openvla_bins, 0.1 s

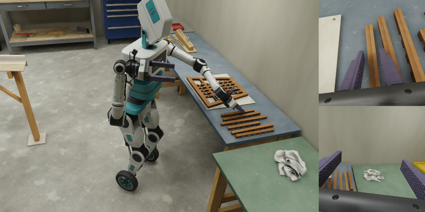R 65 -166 1327, 99 10 4, -3 59 -81, 128. L 576 24 1887, 70 42 57, 28 57 -77, 32. Base. Camera 1130, 4 -81 -58

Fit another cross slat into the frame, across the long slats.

128 128 128 128 128 128 255 128 130 129 128 128 128 64 128 128 128
